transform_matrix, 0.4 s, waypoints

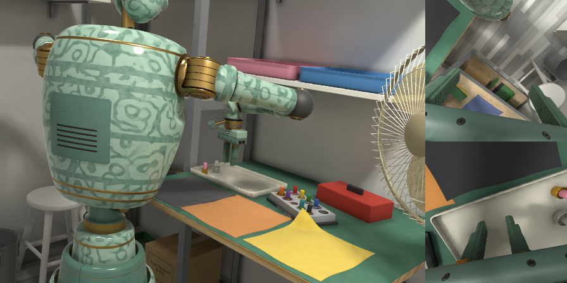R 420 -247 93, -1 1 -100, 56 83 0, 31. L 341 169 232, 0 0 -100, 0 100 0, 110. Base. Camera -1096 -669 519, 93 30 -22, 33 -94 8
right matrix: -0.826 0.564 -0.009 0.420 0.564 0.826 0.005 -0.247 0.010 -0.001 -1.000 0.093; gripper: 0.031
left matrix: -1.000 -0.001 -0.001 0.341 -0.001 1.000 0.001 0.169 0.001 0.001 -1.000 0.232; gripper: 0.110
base: 0.000 0.000 0.000

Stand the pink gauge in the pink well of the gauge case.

right matrix: -0.878 0.478 -0.004 0.487 0.478 0.878 0.013 -0.139 0.010 0.009 -1.000 0.084
left matrix: -1.000 -0.001 -0.001 0.341 -0.001 1.000 0.000 0.169 0.001 0.000 -1.000 0.232
